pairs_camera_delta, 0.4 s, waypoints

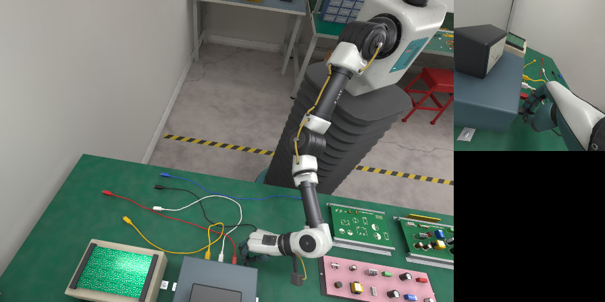R 70 344 757, -31 69 65, -89 -45 5, 8, tips 13 36 124, 23 58 125, 6 59 125, -10 43 56, -22 42 51. Base. Camera 870, 8 -62 -78

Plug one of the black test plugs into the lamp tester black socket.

position x=+0 y=+2 z=-5 rotation rx=+1.0 ry=+0.5 rz=+0.2 grip=-8 thumb thumb_x=+3 thumb_y=+15 thumb_z=-5 index index_x=-1 index_y=-9 index_z=-3 middle middle_x=+0 middle_y=-9 middle_z=-4 ring ring_x=+0 ring_y=+0 ring_z=+0 little little_x=+1 little_y=+0 little_z=-1 | base forward=+0 left=+0 turn_left=+0.0
